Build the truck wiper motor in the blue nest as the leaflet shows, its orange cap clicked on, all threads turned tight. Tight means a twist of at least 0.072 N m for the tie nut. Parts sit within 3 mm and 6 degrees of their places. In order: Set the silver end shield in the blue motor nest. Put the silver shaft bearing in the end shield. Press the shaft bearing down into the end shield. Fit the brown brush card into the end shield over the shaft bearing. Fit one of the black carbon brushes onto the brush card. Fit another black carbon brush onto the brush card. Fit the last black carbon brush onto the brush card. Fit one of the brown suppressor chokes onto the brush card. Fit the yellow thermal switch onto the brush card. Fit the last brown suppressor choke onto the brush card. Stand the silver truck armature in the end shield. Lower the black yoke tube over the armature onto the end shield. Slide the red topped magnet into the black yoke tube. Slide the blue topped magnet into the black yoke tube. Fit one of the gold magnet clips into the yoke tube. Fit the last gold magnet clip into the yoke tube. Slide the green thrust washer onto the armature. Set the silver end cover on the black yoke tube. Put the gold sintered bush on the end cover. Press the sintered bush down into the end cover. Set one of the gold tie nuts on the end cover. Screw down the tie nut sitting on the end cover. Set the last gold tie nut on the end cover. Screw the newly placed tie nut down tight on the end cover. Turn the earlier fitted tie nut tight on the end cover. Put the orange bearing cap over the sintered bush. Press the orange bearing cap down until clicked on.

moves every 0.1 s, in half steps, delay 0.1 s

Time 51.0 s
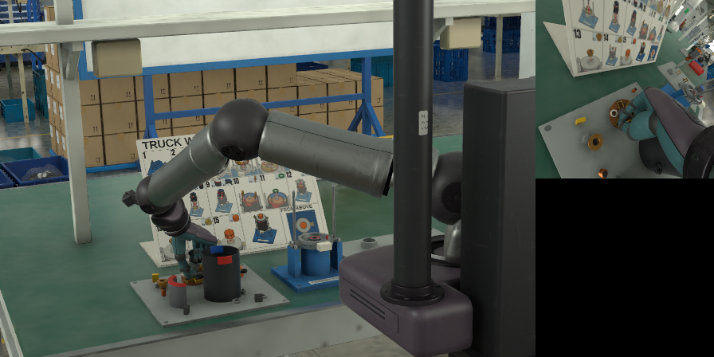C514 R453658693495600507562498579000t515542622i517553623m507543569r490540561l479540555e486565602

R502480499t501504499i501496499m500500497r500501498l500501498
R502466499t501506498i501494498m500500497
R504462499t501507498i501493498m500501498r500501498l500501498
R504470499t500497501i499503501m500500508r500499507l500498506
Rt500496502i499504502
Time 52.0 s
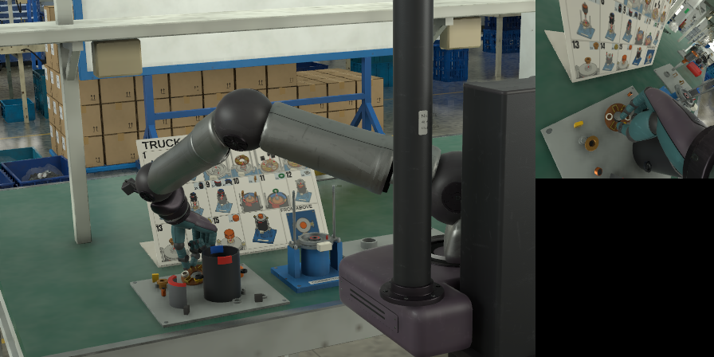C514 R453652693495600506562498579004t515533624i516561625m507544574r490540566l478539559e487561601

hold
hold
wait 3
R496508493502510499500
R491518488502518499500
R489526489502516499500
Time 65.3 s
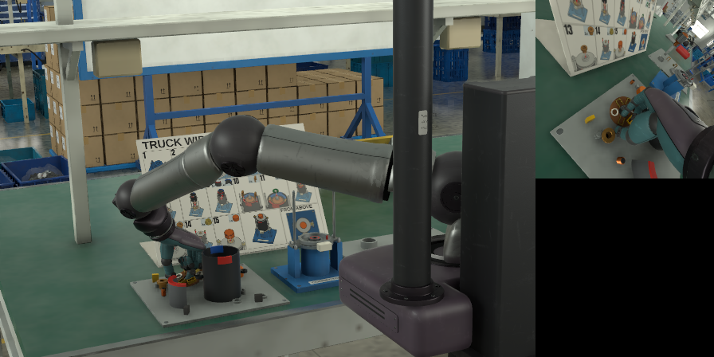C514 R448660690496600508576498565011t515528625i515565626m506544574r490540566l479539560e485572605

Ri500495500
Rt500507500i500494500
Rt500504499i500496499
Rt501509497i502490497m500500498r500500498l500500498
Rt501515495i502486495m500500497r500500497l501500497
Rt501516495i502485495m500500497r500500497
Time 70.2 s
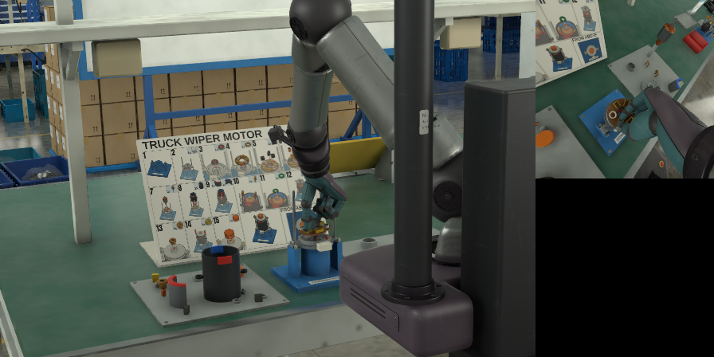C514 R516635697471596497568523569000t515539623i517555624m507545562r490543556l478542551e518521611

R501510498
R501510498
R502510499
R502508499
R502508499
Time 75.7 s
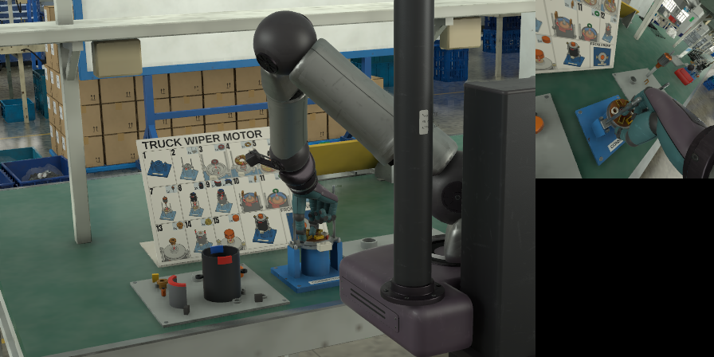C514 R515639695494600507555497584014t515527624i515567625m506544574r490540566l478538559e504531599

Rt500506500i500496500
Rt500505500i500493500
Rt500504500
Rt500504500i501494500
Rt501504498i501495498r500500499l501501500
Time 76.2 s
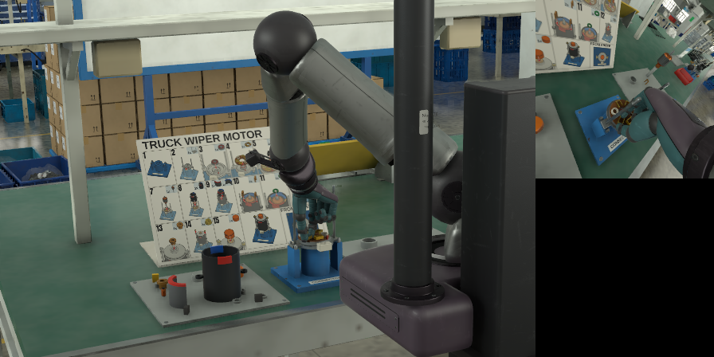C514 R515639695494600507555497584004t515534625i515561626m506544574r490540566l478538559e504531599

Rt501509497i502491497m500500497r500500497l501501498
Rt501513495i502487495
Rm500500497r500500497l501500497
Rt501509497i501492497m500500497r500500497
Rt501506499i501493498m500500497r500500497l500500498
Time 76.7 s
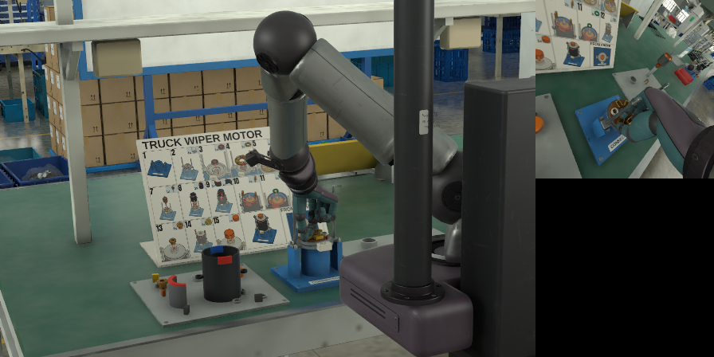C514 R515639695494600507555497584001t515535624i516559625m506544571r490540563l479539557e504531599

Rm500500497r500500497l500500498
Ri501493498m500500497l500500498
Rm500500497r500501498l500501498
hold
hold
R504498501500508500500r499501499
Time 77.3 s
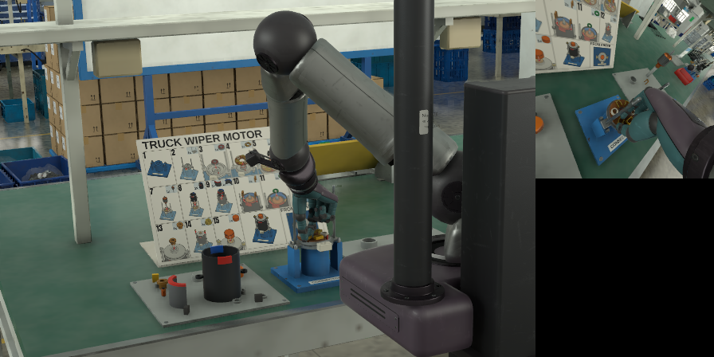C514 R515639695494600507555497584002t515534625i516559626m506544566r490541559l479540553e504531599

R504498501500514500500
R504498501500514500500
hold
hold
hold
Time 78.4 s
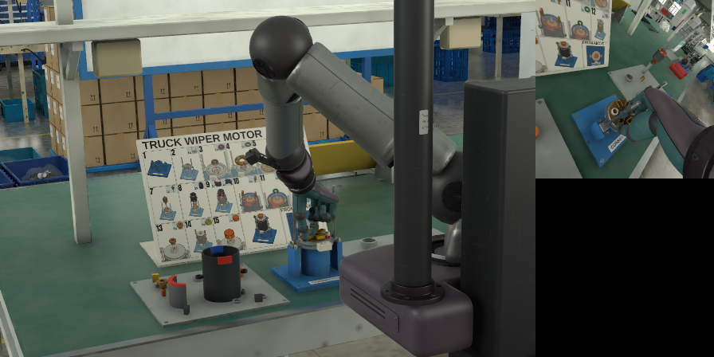C514 R515639696495600508561497579003t515534625i516560626m506544566r490541558l478541553e502533599

Rt500495500i500505500
Rt500494500i499506500m500500502r500499503l500499502
Rt500496500i499503500r501498503l500499504
Rt500499500m500498505r501498503
R501496498r500500502l500500503
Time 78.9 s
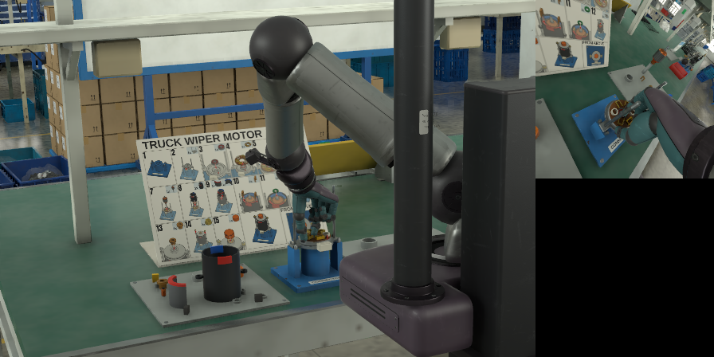C514 R515639696495600508561497579012t515528625i515566626m506544568r490540561l478539556e502533599

R501476498m500499504r500500502
R502452499r500500502l501500502
R502418499r500500502
R502398499m500501502r500500502
R504392499l500500501
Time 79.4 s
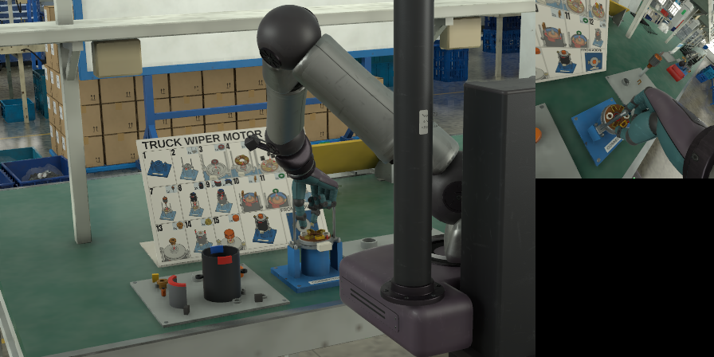C514 R515629696495600508561497579011t515528625i515566626m506542572r490539564l479539559e505529596

R501402498r500501501
R494424493m500501501
R481444484501496502500
R458472466501490504500
R435492449503482505500
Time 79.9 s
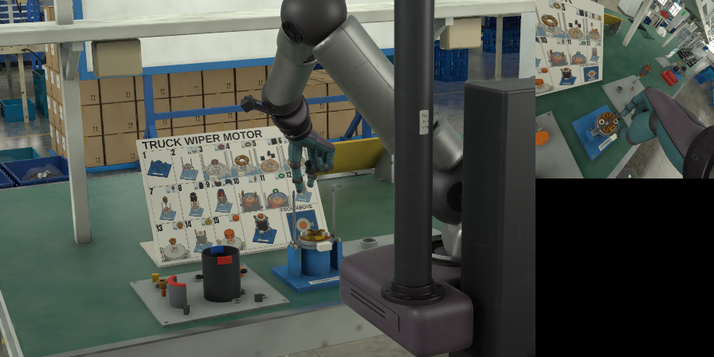C514 R513611694494600508560497580012t515528625i515566626m506543574r490540566l479539560e514519590

R414512436503478505500
R407524432504476507500
R405536430504476507500
R405542430504476507500
R407546432504476507500
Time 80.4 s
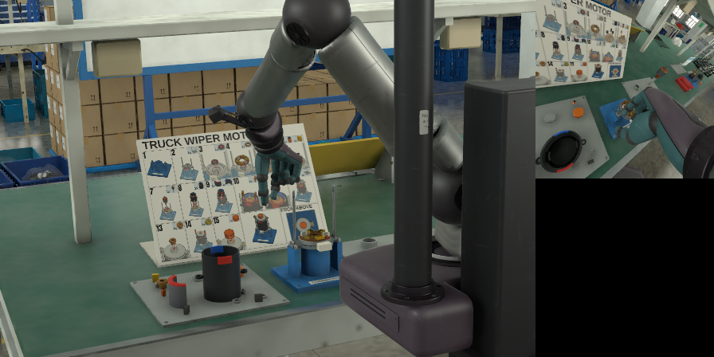C514 R493615680488599509546497589012t515528625i515566626m506544574r490540566l479539560e515519578

R410550433502476508500
R410556433502478508500
R412560435502478508500
R413564437502478508500
R417568439502478508500
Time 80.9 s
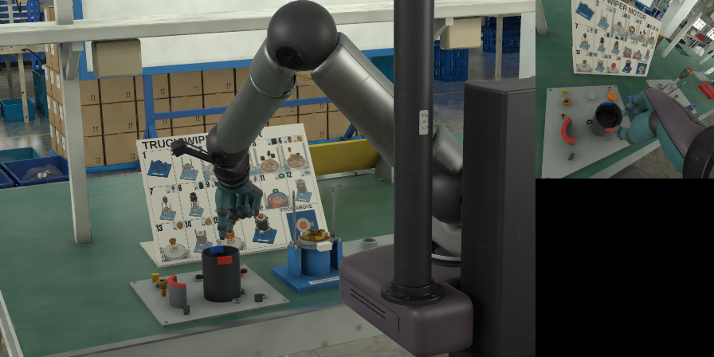C514 R472628665481598509530497595012t515528625i515566626m506544574r490540566l479539560e509526569

R423574444502480508500
R430580448502482508500
R448582460500486506500
R464576472499490504500
R484562486
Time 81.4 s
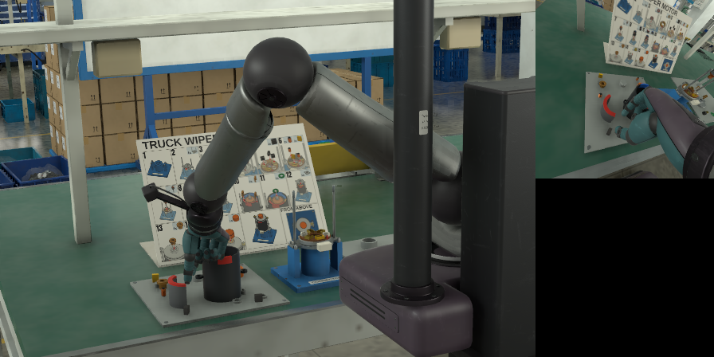C514 R455645653475597507516497599012t515528625i515566626m506544574r490540566l479539560e500538563

R495546495
R502524499
R502510499
R502502499
hold
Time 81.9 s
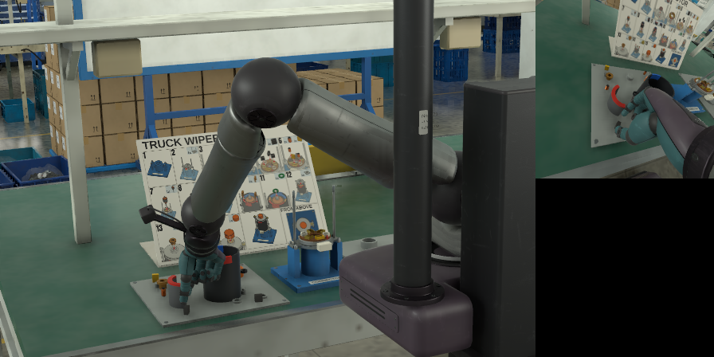C514 R454653652475597506515498599012t515528625i515566626m506544574r490540566l479539560e496545563

hold
hold
R502472499t500498500i500502500
R504446501
R511418503
R525406508
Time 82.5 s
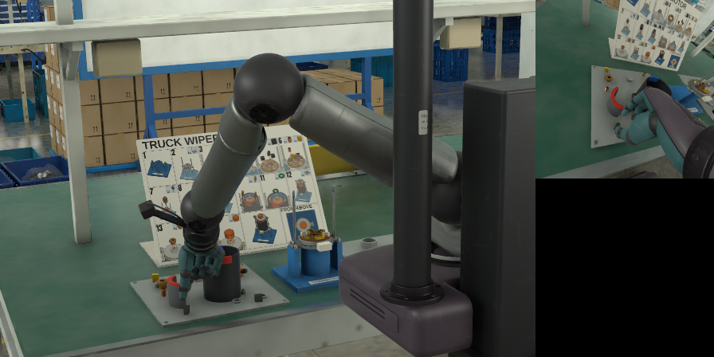C514 R454649652475597506515498599014t515527625i515567626m506544574r490540566l479539560e497542563

R551410521499502496500
R584426533498506494500
R607450544500506492500
R619468549500506492500
R623484550500506492500
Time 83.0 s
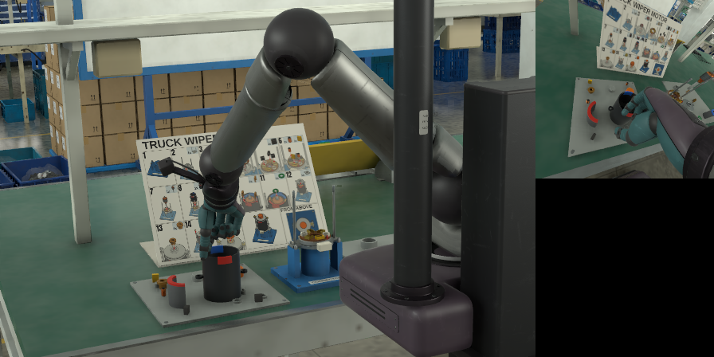C514 R467632658478597506517498598014t515526625i515568626m506544574r490540566l479539560e509527566

R626492551498508492500
R626500551497508490500
R626506551497508490500
R626510551498508492500
R626514551498508492500
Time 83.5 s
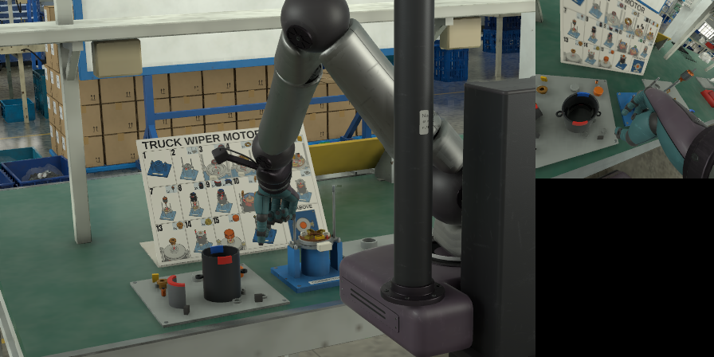C514 R495631670485599506522498597014t515526625i515568626m506544574r490540566l479539560e514520577

R624518552498506492500
R624522552499506490500
R624526552499506490500
R623528550498508492500
R623530550498508492500
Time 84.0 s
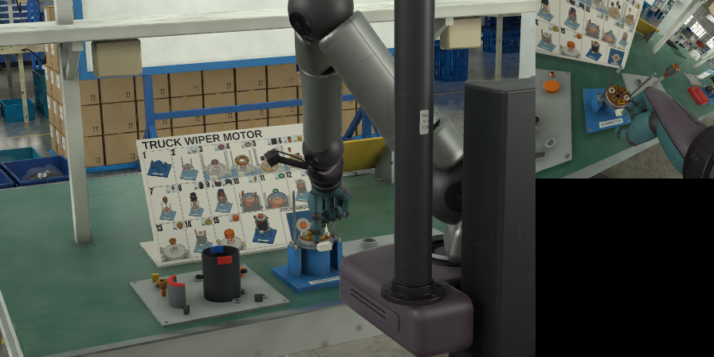C514 R522635682492600505527497596014t515526625i515568626m506544574r490540566l479539560e517518594

R623534550498508492500
R619540549498506492500
R614544546498506492500e519532603
R602546541498506494500e513540594
R585546533498506494500e507544581
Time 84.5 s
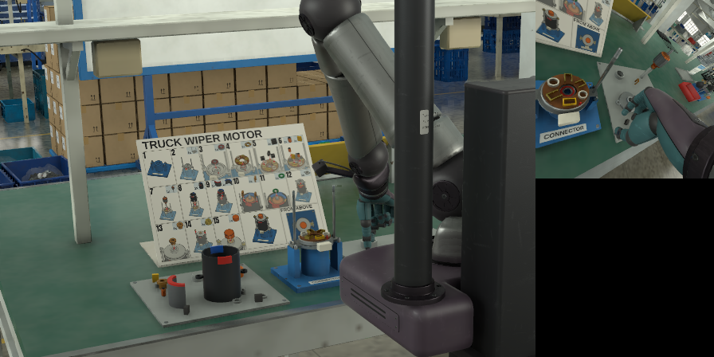C514 R549644693498600503532498595014t515526625i515568626m506544574r490540566l479539560e523521618

R558544522
R534538510
R514522505
R504510501
hold
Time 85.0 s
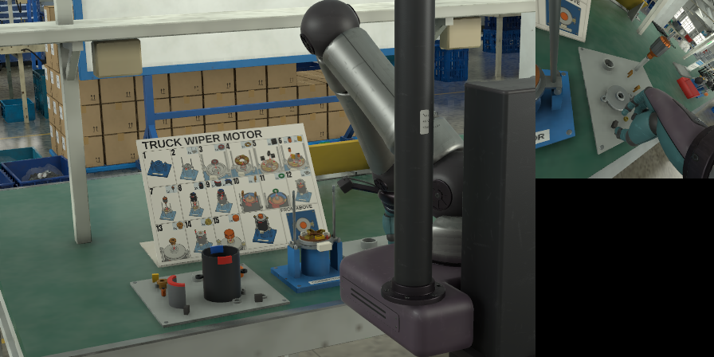C514 R561653698501600502534498594014t515526625i515568626m506544574r490540566l479539560e523529631

hold
hold
R503512495500506500500
R502524493500512500500
R503532495
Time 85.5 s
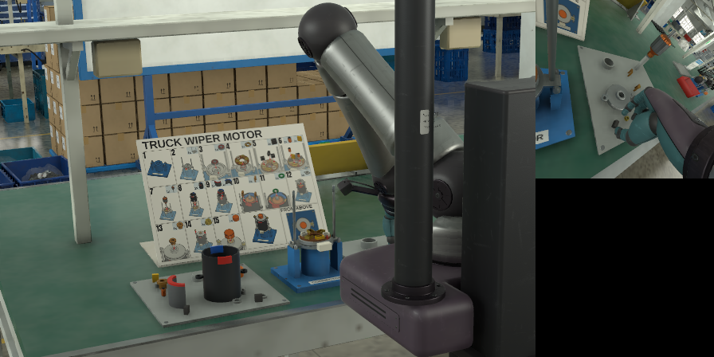C514 R561654698501600502536498593014t515526625i515568626m506544574r490540566l479539560e522530632

R501528498500506500500
R503518497
R501508498
hold
Rt500507500i500494500
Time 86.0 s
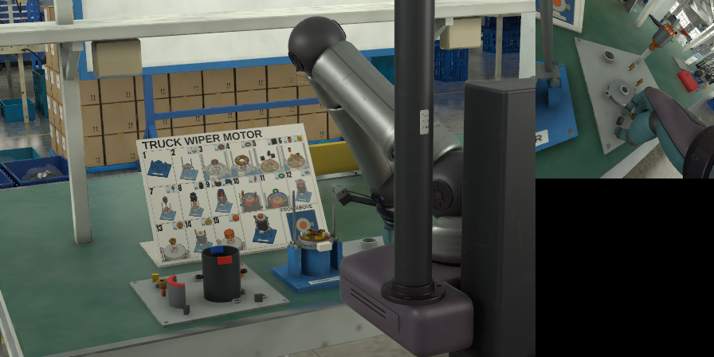C514 R562659698501600502540498592014t515526625i515568626m506544574r490540566l479539560e518536634

hold
Rt500507500i500493500
Rt500502499
Rt501506498i501493498m500500499l500500499
Rt501511497i502489497m500500497r500500497l500500497
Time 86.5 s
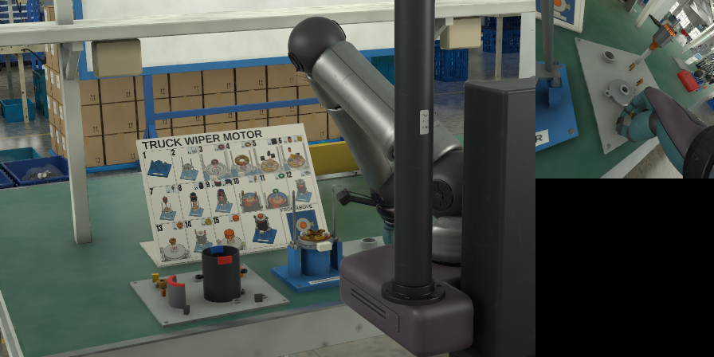C514 R561659698501600502540498592004t515533625i515561626m506544574r490540566l479539560e518536634

Rt501513496i502488496l501500497
Ri502489496m500500497r500500497
R502498499i502488496m500500497r500500497l501501498
R502492499m500500497l500500498
R502486499m500500497r499500497l500500498
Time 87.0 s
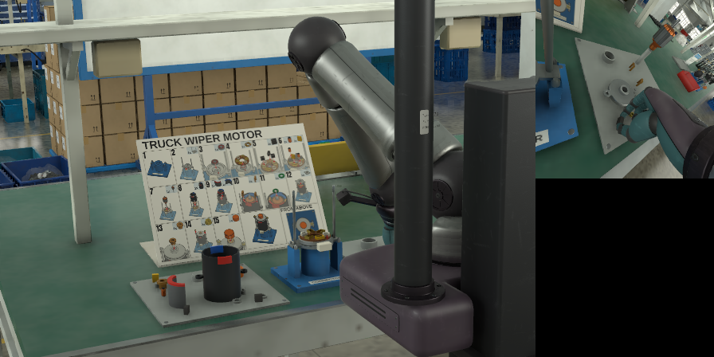C514 R561659698501600502540498592002t515535624i516559626m506544570r491540561l479540556e518536634

R502476499m500500497r499500497l500500498
R502468499
R502466499t502512497m500500497r500501498l500501498
R503470497
R503480497m500500497l500501498
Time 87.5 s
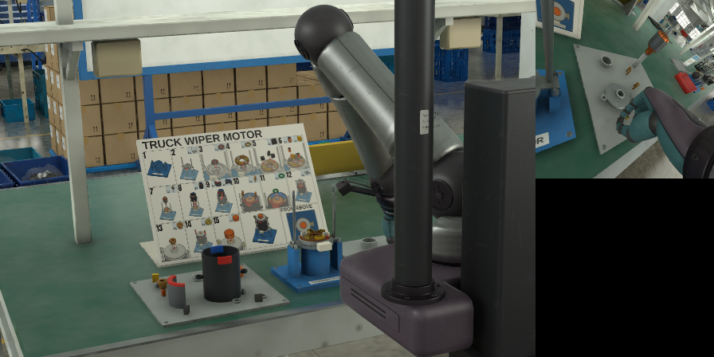C514 R561653698501600502540497592002t515535624i516560626m507544565r490541558l478541552e521531631

R502490499m500501498r500501499
hold
hold
Rr500501499
R501496498
R495478497
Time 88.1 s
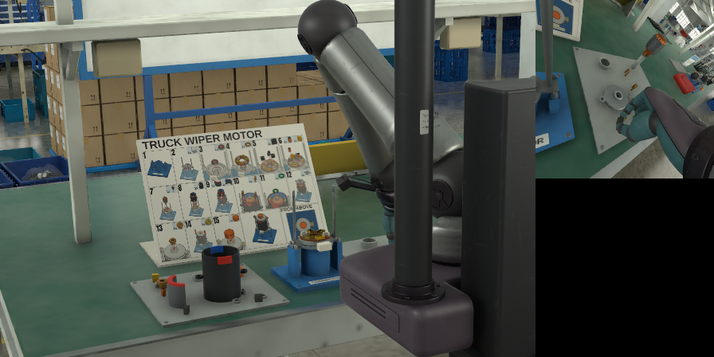C514 R561652698501600502540498592003t515535625i516560626m507545563r490542556l478541551e522529630

R487454497501502502500
R468424498503506505500
R451406496504510507500
R434396495505514509500
R424398495505514509500
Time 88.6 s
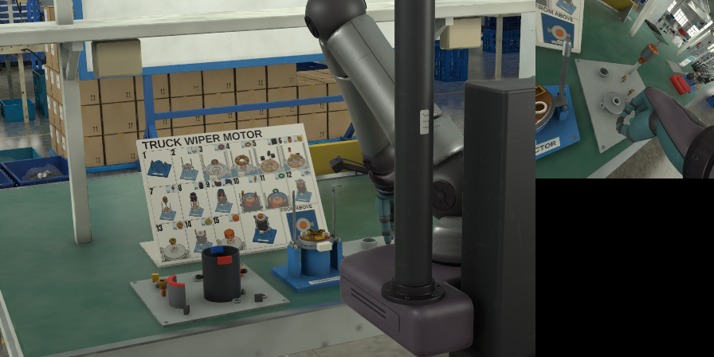C514 R556640698499600504543497590003t515535625i516560626m507545563r490542556l478541551e525520620

R418402495505516511500
R412410495506518513500e509472419
R405418494506518513500
R401432493507520512500
R403460495507518512500
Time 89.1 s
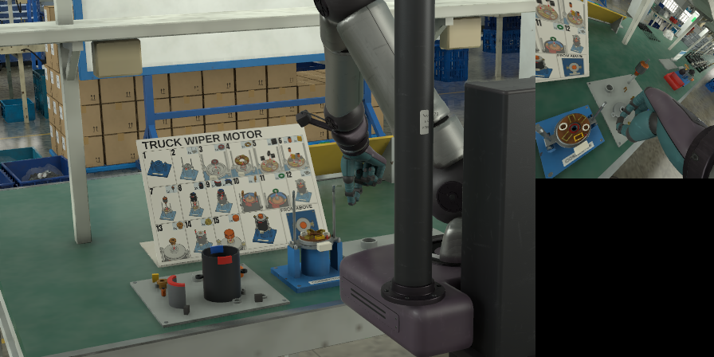C514 R537619697491599509554498584003t515535625i516560626m507545563r490542556l478541551e528512599

R412494495507516512500
R431538496505514509500
R449572497504510507500
R470590498
R489588499
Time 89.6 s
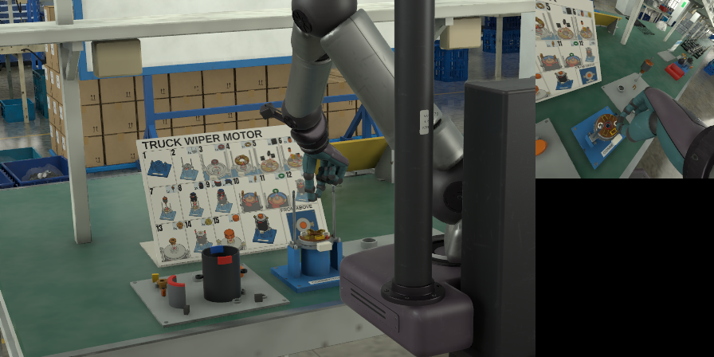C514 R518620696484598515564499577003t515535625i516560626m507545563r490542556l478541551e517518594

R499570498501502502500
R503550497
R503526497
R502512499
R502502499
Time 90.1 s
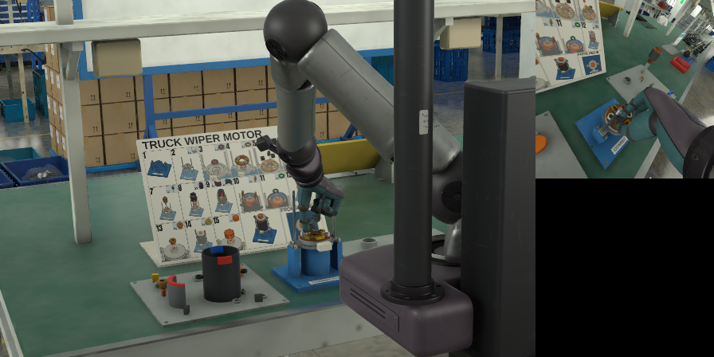C514 R516635696483597516565499576003t515535625i516560626m507545563r490542556l478541551e508527598

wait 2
R503500497
R503504497500502500500
R504508499
R504508499498502501500
hold
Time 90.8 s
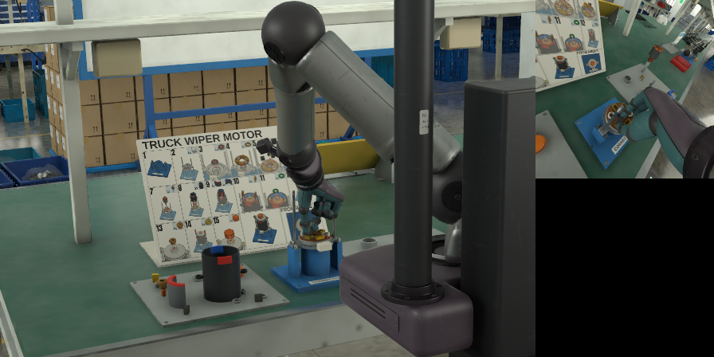C514 R516636696484597516566499575003t515535625i516560626m507545563r490542556l478541551e507528599

R505500497
hold
R505500497
R504500499497500495500
R500500500491500490500
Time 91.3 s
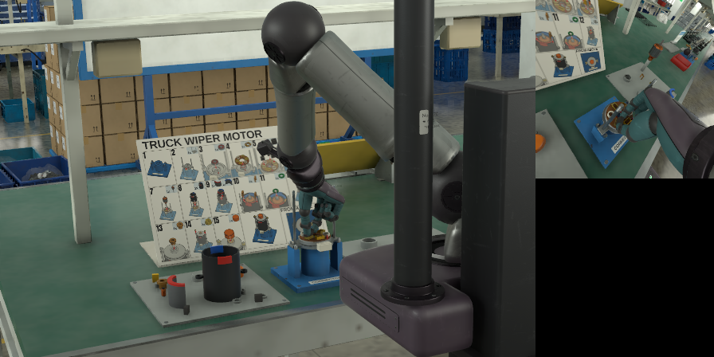C514 R517637695483597515566500575003t515535625i516560626m507545563r490542556l478541551e507528599

R499500502488500485500
R497500505485500481500
R497502503485500481500
R494502502488500485500
R496502501491500490500
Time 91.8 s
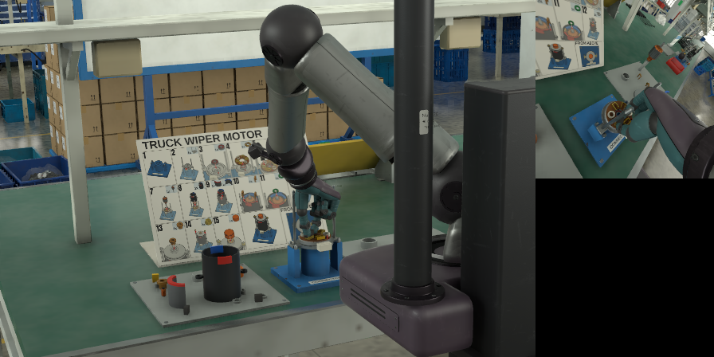C514 R516637696495600506566499575003t515535625i516560626m507545563r490542556l478541551e506529602

hold
R502500499
hold
hold
hold
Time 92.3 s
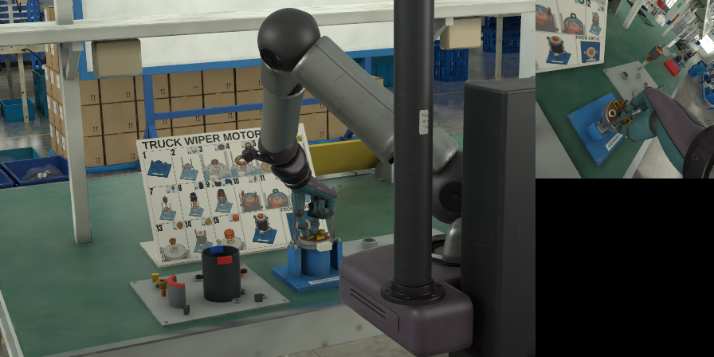C514 R516638696499600502566499575003t515535625i516560626m507545563r490542556l478541551e505530603

R502492499
R504486499502500501500
R506484498508494508500
R509488495514490515500
R509492495512490513500
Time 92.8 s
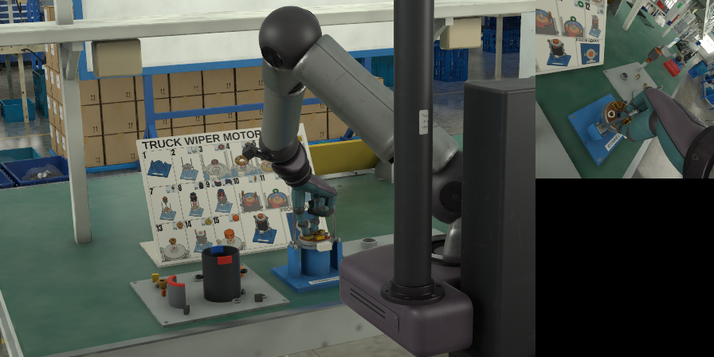C514 R516636696498600504565499576003t515535625i516560626m507545563r490542556l478541551e506529602

hold
hold
hold
hold
R504498499501502502500
R502498499506504507500
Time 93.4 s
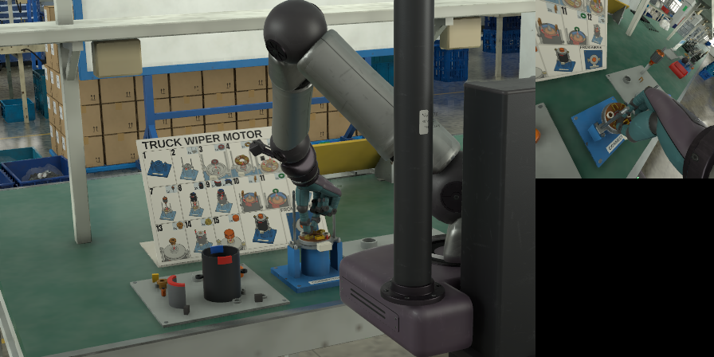C514 R516635696492599509562498578003t515535625i516560626m507545563r490542556l478541551e508527600

R502500499512508513500
R501502498
R502504499
R502506499t503512496
R504506499501500502500
